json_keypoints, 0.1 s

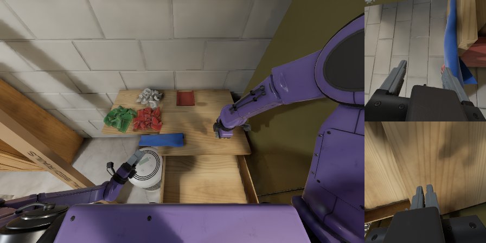R 440 -191 971, 17 0 -99, 99 0 17, 8. L 356 217 922, 79 -58 18, 30 11 -95, 72. Base. Head 0 54. Camera 123 0 1531, 58 0 -81, 0 -100 0
{"right": {"points": [419.5, -190.8, 1089.6, 426.3, -190.9, 968.9, 453.5, -190.8, 973.6]}, "left": {"points": [260.6, 286.8, 900.2, 369.5, 222.1, 878.2, 342.0, 212.0, 965.7]}, "base": [0.0, 0.0, 0.000], "head": [-0.001, 0.949]}

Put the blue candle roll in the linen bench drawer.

{"right": {"points": [419.3, -191.0, 1089.4, 425.5, -191.1, 968.7, 453.9, -191.0, 973.6]}, "left": {"points": [252.6, 296.8, 880.6, 364.1, 245.2, 843.0, 355.0, 240.9, 934.7]}, "base": [-0.2, 0.0, 0.000], "head": [-0.001, 0.946]}
